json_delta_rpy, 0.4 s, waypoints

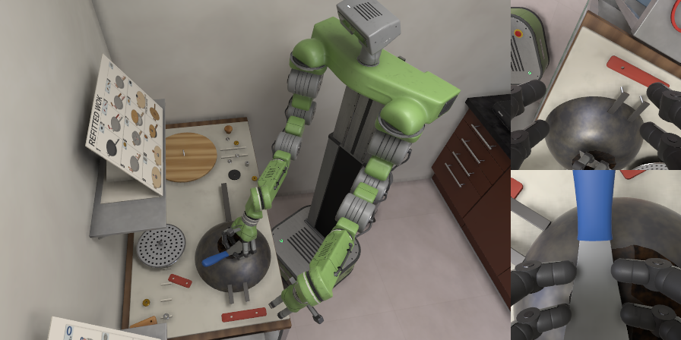R 590 42 123, 50 4 -87, 8 -100 0, 23, tips 18 -20 129, 18 18 130, -18 26 129, -18 -27 130. L 579 320 233, -1 -24 -97, 100 -3 0, 78, tips 18 47 147, 18 -47 147, -18 -47 147, -18 46 147. Base. Camera 912 538 1327, -40 -48 -78, -79 61 2

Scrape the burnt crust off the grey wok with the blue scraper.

{"right": {"position": {"x": 65.6, "y": 4.7, "z": -0.9}, "rotation": {"roll": 0.0, "pitch": -0.3, "yaw": 0.0}, "grip": 0.16, "thumb": {"thumb_x": 0.0, "thumb_y": 0.4, "thumb_z": 0.6}, "index": {"index_x": 0.0, "index_y": -2.2, "index_z": -1.9}, "middle": {"middle_x": 0.0, "middle_y": -3.5, "middle_z": 0.3}, "ring": {"ring_x": 0.0, "ring_y": 4.9, "ring_z": -0.7}}, "left": {"position": {"x": 1.5, "y": 0.4, "z": -0.9}, "rotation": {"roll": 0.0, "pitch": 0.1, "yaw": 0.0}, "thumb": {"thumb_x": 0.0, "thumb_y": 0.2, "thumb_z": 0.0}, "index": {"index_x": 0.0, "index_y": -0.4, "index_z": 0.0}, "middle": {"middle_x": 0.0, "middle_y": -0.4, "middle_z": 0.0}, "ring": {"ring_x": 0.0, "ring_y": 0.4, "ring_z": 0.0}}}
